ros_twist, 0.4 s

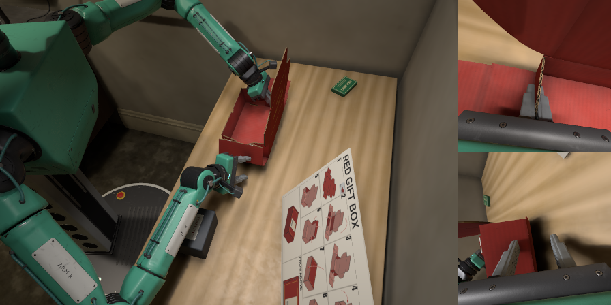R 579 -17 62, 58 57 -58, -18 -61 -77, 51. L 685 300 26, 55 -14 -82, -25 -97 0, 2. Base. Camera 618 -582 905, -9 59 -80, 100 3 -8

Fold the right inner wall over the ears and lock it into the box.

right_twist: {linear: {x: 0.031, y: 0.109, z: 0.009}, angular: {x: -0.08, y: -0.02, z: -0.05}}
right_gripper: {position: 0.054}
left_twist: {linear: {x: 0.000, y: 0.000, z: 0.000}, angular: {x: 0.00, y: 0.00, z: 0.00}}
left_gripper: {position: 0.000}
cmd_vel: {linear: {x: 0.000, y: 0.000}, angular: {z: -0.002}}
